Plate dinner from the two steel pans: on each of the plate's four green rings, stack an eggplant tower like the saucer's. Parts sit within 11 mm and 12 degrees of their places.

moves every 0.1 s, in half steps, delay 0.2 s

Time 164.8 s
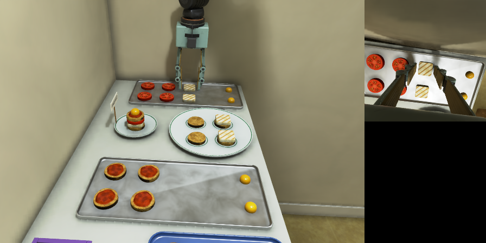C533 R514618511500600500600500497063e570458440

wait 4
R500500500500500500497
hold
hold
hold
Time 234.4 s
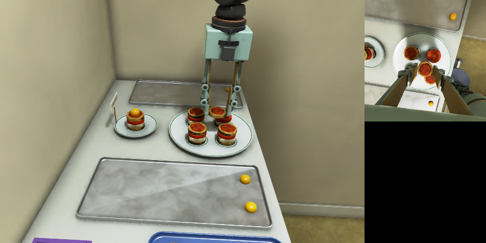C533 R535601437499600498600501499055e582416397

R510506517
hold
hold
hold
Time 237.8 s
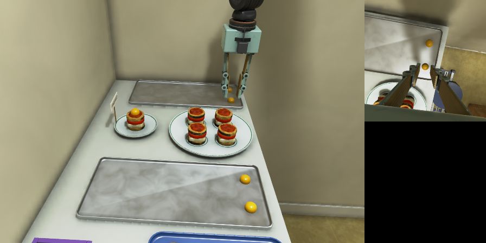C533 R554613486500600499600500499037e591432430

R498512501
R500522503
R500526503
R500520500
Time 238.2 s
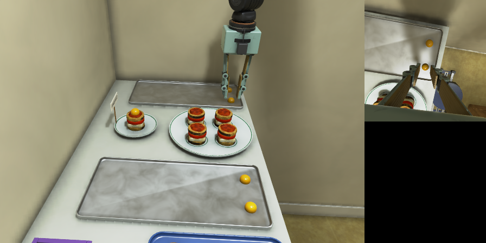C533 R554615487500600500600500499037e591432430

R500512500
R500504500
hold
R500498500500500500493
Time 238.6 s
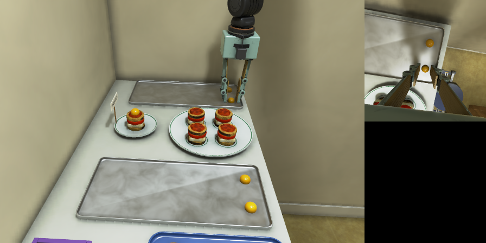C533 R554618487500600500600500499037e589435432

hold
hold
hold
hold
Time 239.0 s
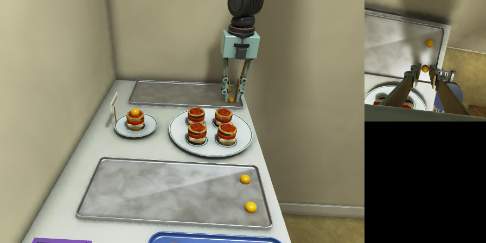C533 R554618487500600500600500499030e589435432

hold
hold
R500500500500500500497
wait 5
R500486500
R498468497
R493444480
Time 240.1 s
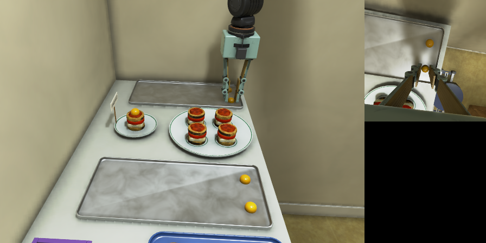C533 R554618487500600500600500499028e589435432

R487432460
R477438430
R470454403
R465472389
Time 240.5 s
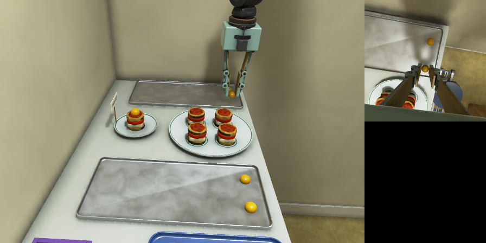C533 R553608483500600500600500499027e592428425

R464476387
R466480393
R468486399
R475490424
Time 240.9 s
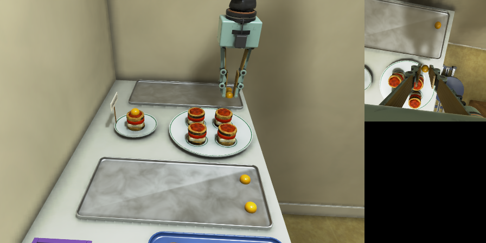C533 R546601462500600502600500499027e589419410

R484496452
R493498478
hold
hold
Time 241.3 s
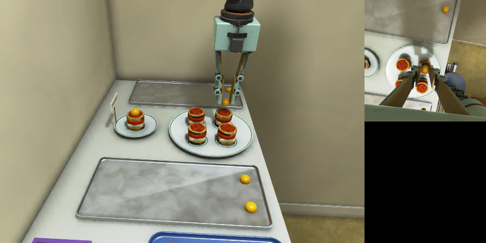C533 R541598447500600502600500499027e586414400

hold
hold
R500514500
R498528501
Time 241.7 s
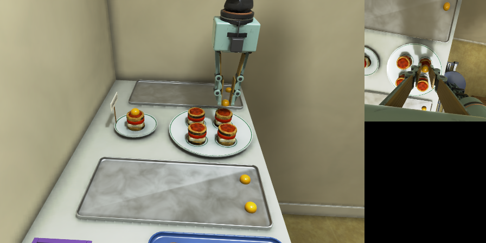C533 R541598445500600500600500499027e586415400

R498534501
R500526500
R502514499
R500508500501500502515
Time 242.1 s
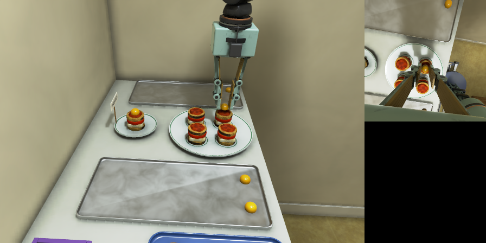C533 R541603446500600500600500499027e584417402

hold
hold
hold
hold
